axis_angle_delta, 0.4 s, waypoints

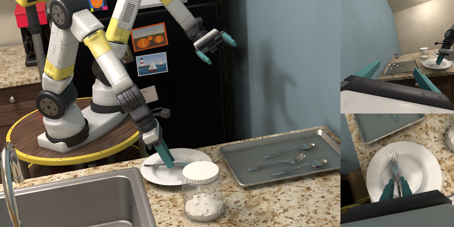R 575 -161 32, 32 22 -92, 56 -83 -1, 23. L 505 345 241, 80 -59 -7, -56 -71 -43, 110. Camera 1565 -1488 976, -53 73 -42, 83 55 -9

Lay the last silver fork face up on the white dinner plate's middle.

right position: 0.5 0.3 2.6
left position: 0.0 0.0 0.0; rotation: 0.55 -0.84 -0.03 0.1
